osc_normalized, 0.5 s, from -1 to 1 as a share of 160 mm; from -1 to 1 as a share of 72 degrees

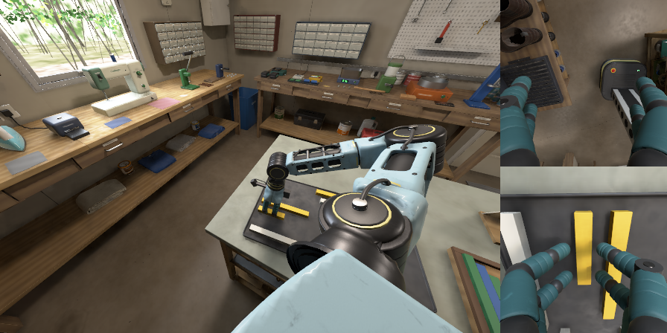R 303 -401 52, 0 0 -100, 35 -94 0, 28, tips 19 -22 131, 19 22 132, -19 22 131, -19 -22 131. L 393 411 303, 0 0 -100, 0 -100 0, 112, tips 19 66 131, 19 -66 131, -19 -66 131, -19 66 131. Base. Head -47 42. Camera 109 -61 614, 50 -55 -67, -73 -68 0

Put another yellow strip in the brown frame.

[0.008, -0.001, -0.130, 0.000, 0.000, 0.000, 0.50, 0.000, 0.000, 0.000, 0.000, 0.000, 0.000, 0.000, 0.000, 0.000, 0.000, 0.000, 0.000, 0.000, 0.000, 0.000, 0.000, 0.000, 0.000, -1.00, 0.000, 0.000, 0.000, 0.000, 0.000, 0.000, 0.000, 0.000, 0.000, 0.000, 0.000, 0.000, 0.000, 0.000, 0.000, 0.000, 0.000]
